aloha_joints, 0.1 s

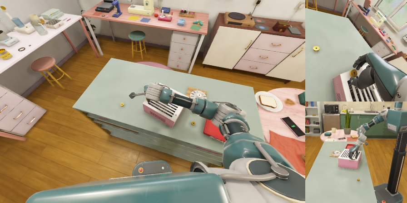R joints 45 32 -69 107 20 -76 64, 521 -12 135, 0 2 -100, 100 10 1, 31, tips 15 23 124, 24 70 125, 6 70 125, -10 40 66, -22 39 60. Torso joints 822. Base. Head -5 58. Camera 122 -9 729, 53 -4 -85, -9 -100 0
[0.780, 0.552, -1.210, 1.872, 0.343, -1.329, 1.121, 0.33, 0.015, 0.023, 0.124, 0.024, 0.070, 0.125, 0.006, 0.070, 0.125, -0.010, 0.040, 0.066, -0.022, 0.039, 0.060, 0.822, 0.000, 0.000, 0.000, -0.086, 1.012]

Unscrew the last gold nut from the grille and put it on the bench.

[0.745, 0.403, -1.176, 1.808, 0.188, -1.670, 1.465, 0.30, 0.015, 0.026, 0.124, 0.024, 0.067, 0.125, 0.006, 0.067, 0.125, -0.010, 0.040, 0.066, -0.021, 0.039, 0.059, 0.822, 0.000, 0.000, 0.000, -0.084, 1.009]
